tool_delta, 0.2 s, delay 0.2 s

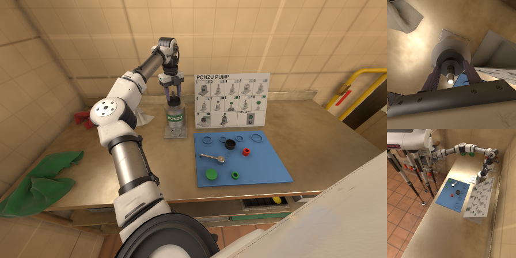R -104 350 606, 0 100 0, 78 1 63, 55. Base. Head -24 44. Camera 1419, 0 70 72, 100 0 0

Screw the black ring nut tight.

R500500500500499396500 B500500500 E500500
